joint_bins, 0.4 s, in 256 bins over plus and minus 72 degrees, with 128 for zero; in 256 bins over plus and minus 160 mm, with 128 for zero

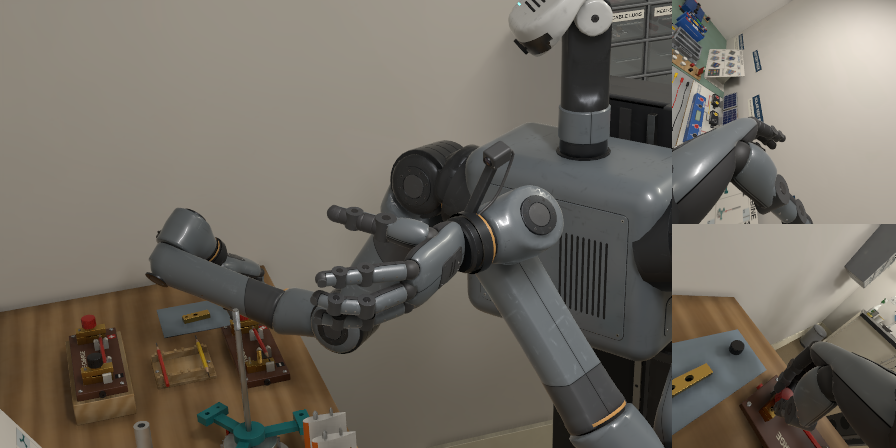R joints 9 24 79 76 -40 -112 104, 41 -702 840, 0 -2 -100, -98 21 -1, 11, tips 12 31 123, 24 54 123, 6 63 125, -14 43 57. L joints 41 14 -33 134 -12 -80 143, 528 -14 1339, 59 -79 17, -80 -55 23, 96, tips 17 13 122, 29 -106 123, 6 -107 125, -18 -107 121. Torso joints 669. Base. Camera 1266 660 1819, -68 -61 -41, -65 76 -6

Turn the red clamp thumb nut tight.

130 128 130 127 125 129 127 25 117 95 144 129 139 132 128 150 139 128 128 128 128 128 128 128 128 128 128 255 128 128 128 128 128 128 128 128 128 128 128 128 128 128 128 128
